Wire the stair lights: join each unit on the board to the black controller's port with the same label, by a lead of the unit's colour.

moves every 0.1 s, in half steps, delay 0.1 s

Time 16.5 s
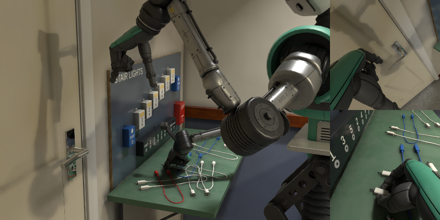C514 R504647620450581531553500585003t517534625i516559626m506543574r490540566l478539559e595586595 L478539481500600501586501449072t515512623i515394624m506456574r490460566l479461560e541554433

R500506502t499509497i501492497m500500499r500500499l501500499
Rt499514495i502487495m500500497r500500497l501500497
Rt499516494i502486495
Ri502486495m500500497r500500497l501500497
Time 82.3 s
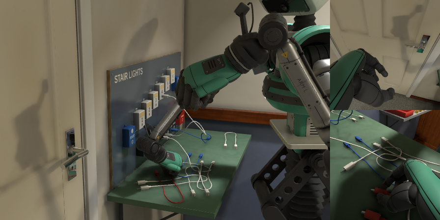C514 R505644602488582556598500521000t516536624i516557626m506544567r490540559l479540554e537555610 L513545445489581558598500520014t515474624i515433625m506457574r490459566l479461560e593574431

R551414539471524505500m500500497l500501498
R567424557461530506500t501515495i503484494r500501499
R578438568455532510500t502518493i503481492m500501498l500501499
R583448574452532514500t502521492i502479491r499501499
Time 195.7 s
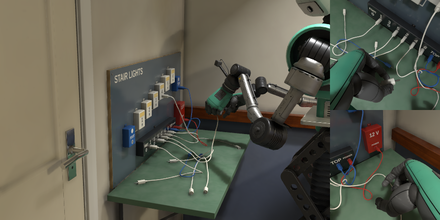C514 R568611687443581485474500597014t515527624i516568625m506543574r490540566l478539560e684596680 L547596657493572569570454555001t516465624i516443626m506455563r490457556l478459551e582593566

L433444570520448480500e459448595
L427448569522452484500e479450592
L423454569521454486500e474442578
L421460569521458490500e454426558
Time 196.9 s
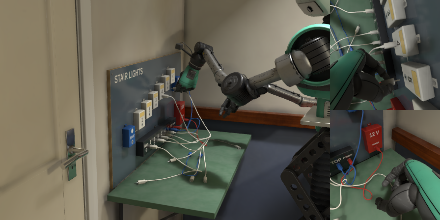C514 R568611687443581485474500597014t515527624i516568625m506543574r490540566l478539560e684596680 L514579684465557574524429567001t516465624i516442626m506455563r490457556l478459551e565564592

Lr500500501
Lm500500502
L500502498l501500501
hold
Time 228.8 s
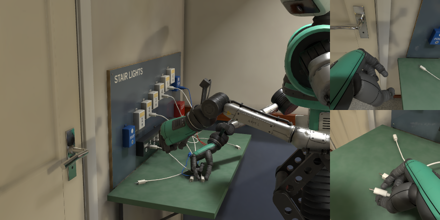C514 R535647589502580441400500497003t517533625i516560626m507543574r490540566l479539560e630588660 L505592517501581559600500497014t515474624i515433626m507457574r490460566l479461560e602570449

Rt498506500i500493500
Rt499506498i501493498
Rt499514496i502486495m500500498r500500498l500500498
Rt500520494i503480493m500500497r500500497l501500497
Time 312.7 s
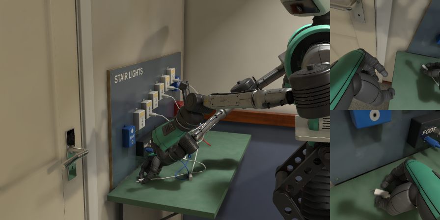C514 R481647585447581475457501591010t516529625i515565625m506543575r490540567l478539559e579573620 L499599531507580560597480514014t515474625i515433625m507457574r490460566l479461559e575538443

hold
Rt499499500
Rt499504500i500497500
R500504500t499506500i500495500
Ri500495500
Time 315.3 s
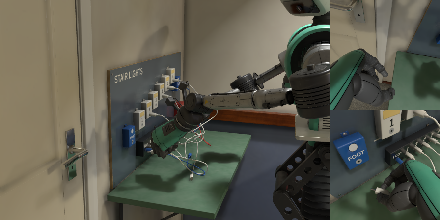C514 R493616590445580478480513597000t516536624i516559625m506545563r490542556l478542551e581570639 L499600530508580560597480514014t515474625i515433625m507457574r490460566l479461559e576538443

R515452572472556497500e508500519
R507458571472554499500e506500517
R492464568478548502500
R474474560482540504500t501511496i502487496
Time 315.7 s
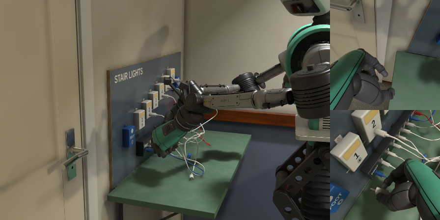C514 R495606605438577486518532593000t517536624i516559625m506545562r490543556l478542551e583570643 L499599530507580560597480514014t515474625i515433625m507457574r490460566l479461559e576538443

R468486539490524503500t501507498i501492498
R470496521t501505498i501493498m500500501r500500501
R481500508m500500502l501499501
R494500503500500500500r500499502
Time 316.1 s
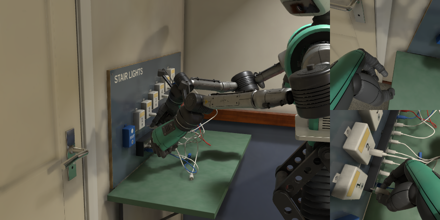C514 R489604613435576490531537587001t517536624i516559626m507545563r490543556l478542551e581568641 L499600531507580560597480514014t515474625i515433625m507457574r490460566l479461559e576538443

hold
hold
hold
R494494499499500494500
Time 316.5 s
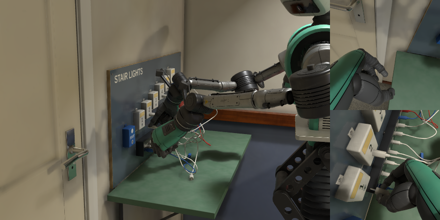C514 R489604613435576490531538587002t517535624i516559626m507545564r490542558l479541552e581568641 L499599531507580560597480514014t515474625i515433625m507457574r490460566l479461559e576538443

R488490501497500490500
R486490503497500492500
R488496503
R490498503
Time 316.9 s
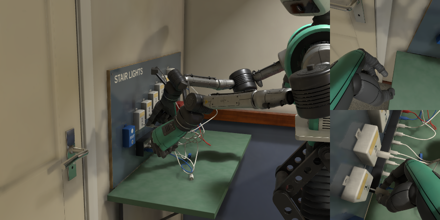C514 R486603613440579489533538587002t517535624i516559626m507545564r490542558l479541552e579566639 L499600530507580560597480514014t515474625i515433625m507457574r490460566l479461559e576538443

R491498505
R494498503
hold
hold
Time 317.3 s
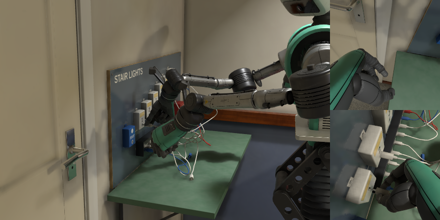C514 R485603614440579489533537587002t517535624i516559626m507545564r490542558l479541552e578565639 L499599531507580560597480514014t515474625i515433625m507457574r490460566l479461559e576538443

Rt502508498i501492497m500500501l500500501
R496500502500502502500t502513496i502487495
R490500503t502514496i502486495m500500499r500501499l500501499
R488500503
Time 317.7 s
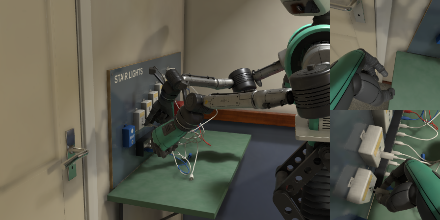C514 R484603614439578489533538586001t516536624i516558625m507545565r490542558l478541552e578565638 L499599530507580560597480514014t515474625i515433625m507457574r490460566l479461559e576538443

R488498503500502500500t503517494i503483494
R488500503t504520493i504480492m500500499r499500499
R486500503t504522491i504477490
R482500504t505524489i504473487
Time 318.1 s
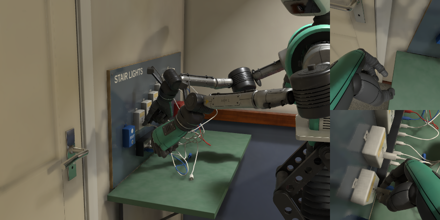C514 R483603615439579490534538586000t516537624i518559626m507545563r490543556l478542551e577564637 L499599530507580560597481514014t515474625i515433625m507457574r490460566l479461559e576538443

R482500504t504526488i503470485
R486500503t506527487i505469484
Ri506470485
hold
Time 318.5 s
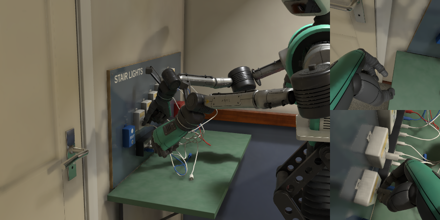C514 R482603615439579490535538586000t515538624i516559625m507545563r489543556l478542551e576563636 L499599530507580560597481514014t515474625i515433625m507457574r490460566l479461559e576538443

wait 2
R490504501
R494504501
R500502500
R504502498
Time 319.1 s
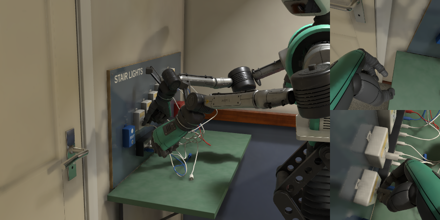C514 R482603615439578490534538586000t515538624i516559625m507545563r489543556l478542551e577564636 L499599530507580560597481514014t515474625i515433625m507457574r490460566l479461559e576538443

R504502498
R504500498
Rt506525489i505473487
Rt505518493i504479491m500501499r500501499l500500499
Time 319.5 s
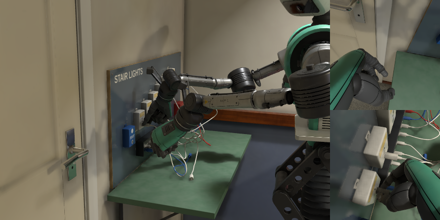C514 R483603615439578490534538586000t517538624i516559625m507545563r489543556l478542551e577564637 L499600531508580560597480514014t515474625i515433625m507457574r490460566l479461559e575538443

Rt505519493i504478491
Rt503517494
Rt501520492i497476488
Rt500511496i497486494
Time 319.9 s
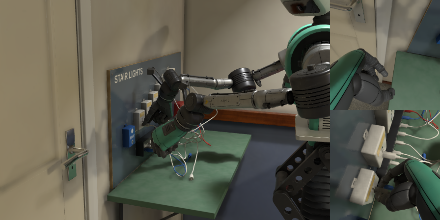C514 R483603615439579490534538586001t520536624i522558626m507546562r490544556l478542550e577565637 L499599530507580560597480514014t515474625i515433625m507457574r490460566l479461559e576538443

Rt501500500i503500500
R502496498t502500500i506501501
R504496500t502499500i504501500
R508484503500498500500t501498500i501501500e501494514
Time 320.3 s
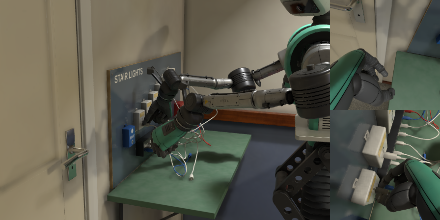C514 R483602614439578490534538586003t519535625i523561627m507546562r490544556l478542550e577565637 L499599531507580560597480514014t515474625i515433625m507457574r490460566l479461559e576538443

R520466504500496500500t500496500i500502500m500500501r500500501l500500501e505492527
R534448503502480502500t498492500i497508500m500499505r500498503l500499503e519496550
R548442503503454506500t497493500i495506500m500499506r501496505e539502580
R552454501503434508500t496495500m500498508r500499504l501498505
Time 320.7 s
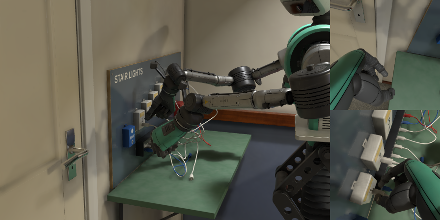C514 R488594615439578484524537589010t519530625i522565626m507545565r490542558l478541552e582564648 L499600530508580560597480514014t515474625i515433625m507457574r490460566l479461559e576538443

R546474498501426508500i495501499m500499507r500500503l501499503
R537492493501424508500r500500502l501498503
R537508489501424508500m500500503r500500502l501499503e568498571
R548528484501430506500i499500500r500500502
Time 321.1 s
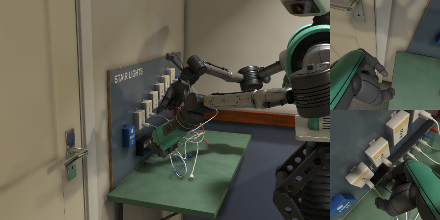C514 R498590613451574455473536589014t516526624i516567625m507544573r490541562l478539556e596565664 L499599531507580560597480514014t515474625i515433625m507457574r490460566l479461559e576538443

R566556478506440503500r500500502
R579582473512452501500r500500502l500500502
R585596470516464502500r500500502
R581594472519464508500e556514521
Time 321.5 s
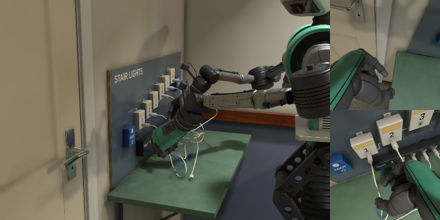C514 R513603607470577443439530573014t516526625i516567625m507543574r490541565l479539559e609568671 L499599531508580560597480514014t515474625i515433625m507457574r490460566l479461559e576538443

R575582475519450516500r500499501e558500526
R564568482516436522500e559488530
R551558487512430523500e549480529
R535560493508432523500e530480521
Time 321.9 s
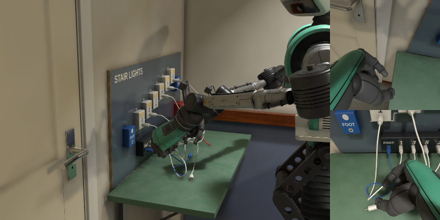C514 R528620602483581445412513546014t515526625i516567625m507543574r490540566l479539560e621566677 L499599530507580560597480514014t515474625i515433625m507457574r490460566l479461559e576538443

R518572498502440518500e505486511
R502572502501454514500e482490500
R487558505499472508500
R485536507500488502500
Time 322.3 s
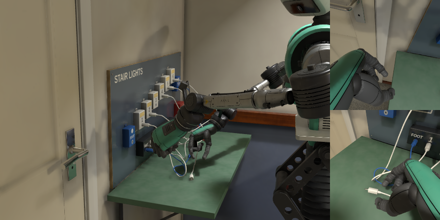C514 R532634601495581442400500508014t515526625i516567625m507543574r490540566l479539560e619564677 L499599531507580560597480514014t515474625i515433625m507457574r490460566l479461559e576538443

R491516505
R498504502500500500500
hold
hold
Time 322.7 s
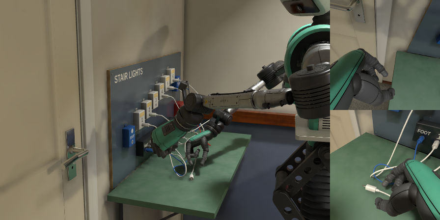C514 R531638601497581442400500505014t515526625i516567625m507543574r490540566l479539560e617564677 L499599531507580560597480514014t515474625i515433625m507457574r490460566l479461559e576538443

R491508489500502500500t500503499i500498499
R486518479t500510498i501491498m500500499r500500499l500501498
R483526470498504500500t500503499i500498499m499500500r500501500l500501500
R483528470t501510498i501491498m500500498r500500498l500500498
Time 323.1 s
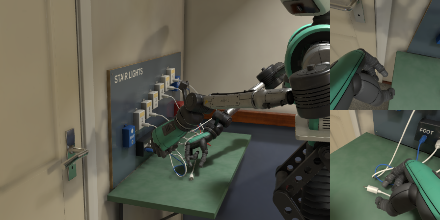C514 R529640599496581442400500506006t515532623i516562624m507543574r490540565l478539559e615568674 L499599531507580560597480514014t515474625i515433625m507457574r490460566l479461559e576538443

R484528474500504498500t500496501i499504501m500500501r500500501l501500501
R488526481t500503500i500497500m500500499r500500499l501500500
R493522487t499493502i499505502m500500501r500500501l500500501
R497516492i499503501m500500501
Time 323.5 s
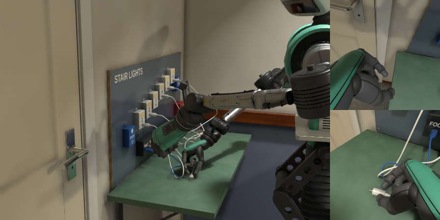C514 R526646593496581441400501508004t516533623i516561624m506543573r490540565l479539559e613574669 L499599531507580560597480514014t515474625i515433625m507457574r490460566l479461559e576538443

hold
hold
R502504500500500500500t499497500i500502500
hold
Rt499502500i500498500
